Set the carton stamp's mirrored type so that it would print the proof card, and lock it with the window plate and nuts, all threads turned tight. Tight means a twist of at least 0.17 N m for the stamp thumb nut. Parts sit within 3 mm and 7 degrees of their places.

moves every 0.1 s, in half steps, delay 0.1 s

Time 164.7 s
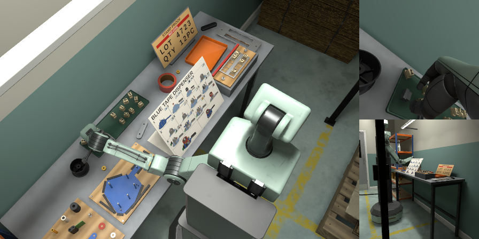C560 R392846426505599511429496570017t519531649i520582650m508552589r487548580e493809375

R518496520454498539500
R514498518460500534500
R511500513469500525500
R505500507485500512500
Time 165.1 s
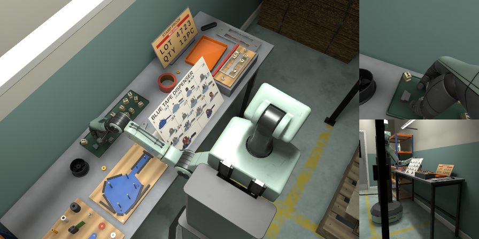C560 R395845429477595477429500570017t519531649i520582650m508552589r487548580e504815382

R502500502496500504500
hold
hold
R498502498
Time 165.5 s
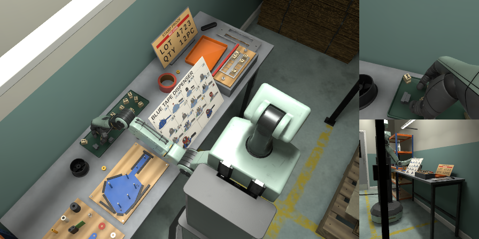C560 R395844429472591471429501570017t519531649i520582650m508552589r487548580e506815384

R493508491500502500500
R486514484
R484522482500502500500
R487526487
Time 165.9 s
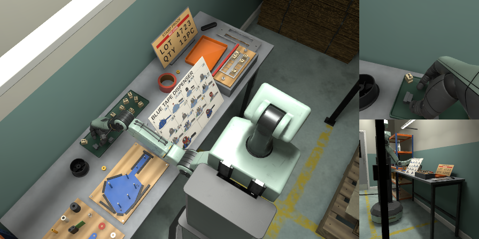C560 R394846427472591471429501571017t519531649i520582650m508552589r487548580e506815383

R493526493
R498524498
R500518500
R502514500
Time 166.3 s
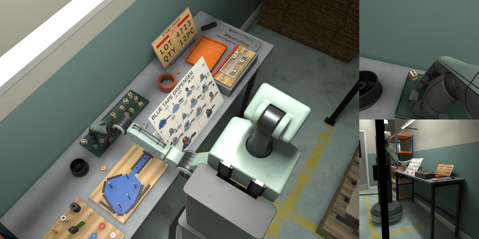C560 R392852426472591471430501571017t519531649i520582650m508552589r487548580e506815382

hold
hold
Rt500502500i500499500
Rt499505500i500496500
Ri501493500
